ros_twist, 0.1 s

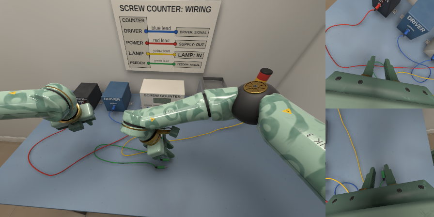R 391 -8 81, 5 -50 -86, -99 -12 1, 26. L 446 324 150, 37 20 -91, 46 -89 -1, 27. Base. Head 4 46. Camera 152 6 559, 69 4 -72, 6 -100 0

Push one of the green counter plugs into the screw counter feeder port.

right_twist: {linear: {x: -0.025, y: 0.045, z: -0.023}, angular: {x: 0.01, y: 0.01, z: -0.16}}
right_gripper: {position: 0.026}
left_twist: {linear: {x: 0.000, y: 0.000, z: 0.000}, angular: {x: 0.00, y: 0.00, z: 0.00}}
left_gripper: {position: 0.027}
cmd_vel: {linear: {x: 0.000, y: 0.000}, angular: {z: 0.00}}
head: {pan: 0.00, tilt: 0.00}
